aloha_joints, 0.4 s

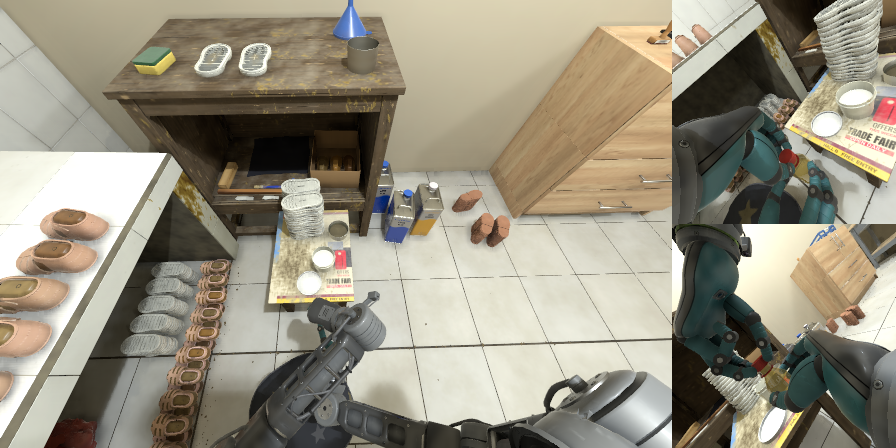R joints -17 -2 -44 74 75 82 15, 358 -73 396, 98 6 -17, 8 -99 13, 32, tips 17 23 125, 20 71 126, 4 70 125, -12 67 121. L joints 21 -1 -72 94 -18 -112 100, 362 -71 446, 2 1 -100, -80 -59 -2, 15, tips 15 -32 124, 23 -63 125, 7 -61 124, -10 -43 56. Torso joints 26. Base. Camera 221 -32 1176, 47 -25 -85, -46 -89 0
[0.365, -0.017, -1.256, 1.642, -0.319, -1.947, 1.750, 0.16, 0.015, -0.032, 0.124, 0.023, -0.063, 0.125, 0.007, -0.061, 0.124, -0.010, -0.043, 0.056, -0.300, -0.028, -0.773, 1.294, 1.305, 1.430, 0.253, 0.33, 0.017, 0.023, 0.125, 0.020, 0.071, 0.126, 0.004, 0.070, 0.125, -0.012, 0.067, 0.121, 0.026, 0.000, 0.000, 0.000]

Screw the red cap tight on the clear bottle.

[0.375, 0.030, -1.284, 1.690, -0.298, -1.883, 1.676, 0.00, 0.017, -0.051, 0.117, 0.021, -0.051, 0.121, 0.006, -0.056, 0.122, -0.010, -0.043, 0.056, -0.302, -0.025, -0.772, 1.299, 1.306, 1.428, 0.252, 0.18, 0.019, 0.057, 0.112, 0.020, 0.050, 0.120, 0.004, 0.059, 0.121, -0.012, 0.064, 0.120, 0.026, 0.000, 0.000, 0.000]
